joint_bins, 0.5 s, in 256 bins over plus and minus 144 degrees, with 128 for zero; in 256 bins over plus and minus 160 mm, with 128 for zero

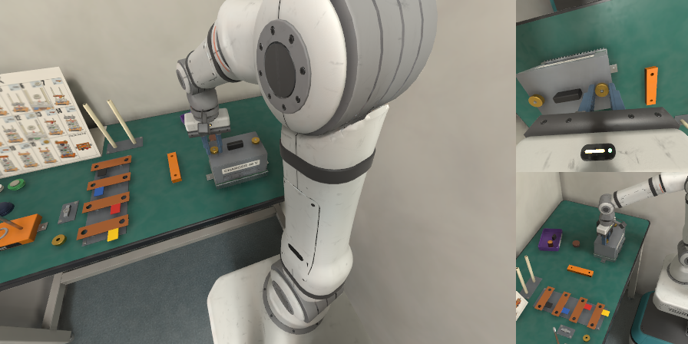R joints -13 5 114 0 60 20, 467 95 122, 1 0 -100, 11 99 0, 24. Torso joints 348. Camera -4 124 555, 60 -22 -77, -34 -94 0

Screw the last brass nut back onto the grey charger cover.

128 128 128 128 128 185 0 128
